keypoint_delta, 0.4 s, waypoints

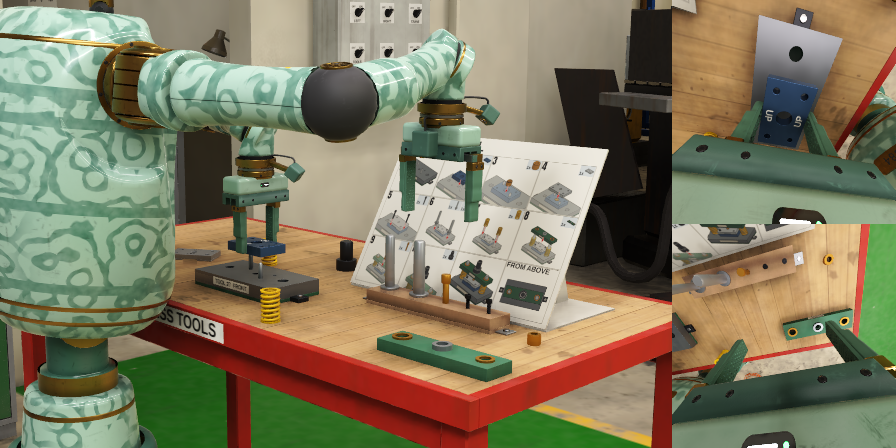R 149 245 1485, -1 100 0, 69 1 -73, 110. L -139 358 1782, 0 100 0, -73 0 -68, 56. Base. Camera 439, 0 18 98, 100 0 0

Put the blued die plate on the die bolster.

R500500500 L497512501509501506492501492 B500500500
